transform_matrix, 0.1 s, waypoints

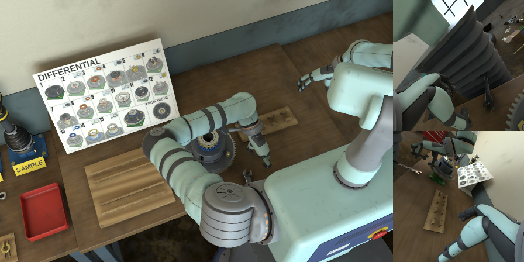R 421 -270 153, 0 1 -100, 50 87 1, 81, tips 13 -8 104, 18 86 105, 4 86 105. L 280 5 95, -3 0 -100, 95 32 -3, 26, tips 13 -14 91, 13 -68 93, 5 -37 62. Base. Camera -170 375 1180, 49 -18 -85, -37 -93 -1
right matrix: -0.865 0.501 0.004 0.421 0.501 0.865 0.006 -0.270 0.000 0.008 -1.000 0.153; gripper: 0.081; thumb: 0.013 -0.008 0.104; index: 0.018 0.086 0.105; middle: 0.004 0.086 0.105
left matrix: -0.318 0.947 -0.034 0.280 0.948 0.318 -0.003 0.005 0.008 -0.034 -0.999 0.095; gripper: 0.026; thumb: 0.013 -0.014 0.091; index: 0.013 -0.068 0.093; middle: 0.005 -0.037 0.062
base: 0.000 0.000 0.000

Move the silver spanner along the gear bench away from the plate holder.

right matrix: -0.862 0.507 0.001 0.421 0.507 0.862 -0.001 -0.270 -0.001 0.000 -1.000 0.153; gripper: 0.080; thumb: 0.013 -0.007 0.105; index: 0.019 0.085 0.105; middle: 0.004 0.087 0.105
left matrix: -0.469 0.883 -0.027 0.273 0.883 0.469 -0.015 0.011 -0.001 -0.031 -1.000 0.094; gripper: 0.023; thumb: 0.013 -0.014 0.090; index: 0.013 -0.063 0.091
base: -0.001 0.000 0.000
